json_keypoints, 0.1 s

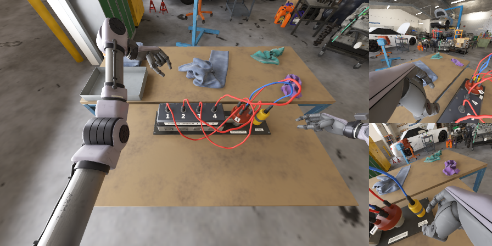R 522 -546 200, 20 72 -67, 83 -48 -27, 15, tips 15 25 124, 22 67 125, 5 43 74, -11 40 66, -27 38 59. L 722 85 340, -25 -56 -79, -87 49 -7, 21, tips 15 -22 124, 23 -71 126, 5 -44 74, -11 -40 66, -27 -38 59. Base. Head 0 59. Camera 228 0 697, 51 0 -86, 0 -100 0
{"right": {"points": [498.7, -631.6, 280.2, 507.4, -537.1, 204.6, 536.8, -554.2, 194.9], "thumb": [14.6, 24.9, 124.0], "index": [22.3, 67.5, 125.1], "middle": [5.0, 43.2, 74.1], "ring": [-11.3, 40.2, 65.6], "little": [-27.1, 37.9, 59.0]}, "left": {"points": [751.7, 152.4, 434.8, 704.0, 95.2, 338.6, 739.5, 75.4, 341.4], "thumb": [14.5, -21.6, 124.1], "index": [22.6, -71.1, 125.7], "middle": [5.0, -43.6, 73.9], "ring": [-11.3, -39.7, 65.9], "little": [-27.1, -37.8, 59.2]}, "base": [0.0, 0.0, 0.000], "head": [-0.001, 1.031]}

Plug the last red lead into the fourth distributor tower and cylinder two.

{"right": {"points": [499.9, -673.6, 295.2, 508.2, -579.1, 219.7, 537.8, -596.2, 209.9], "thumb": [14.1, 24.6, 124.1], "index": [22.5, 67.5, 125.1], "middle": [5.0, 43.1, 74.2], "ring": [-11.4, 40.2, 65.7], "little": [-27.4, 38.2, 58.6]}, "left": {"points": [756.8, 173.6, 462.2, 720.9, 115.9, 361.2, 755.8, 96.5, 368.0], "thumb": [14.9, -21.5, 123.8], "index": [22.8, -71.3, 125.7], "middle": [5.0, -43.3, 73.6], "ring": [-11.4, -39.6, 66.2], "little": [-27.1, -37.8, 59.4]}, "base": [-0.1, -0.1, 0.000]}
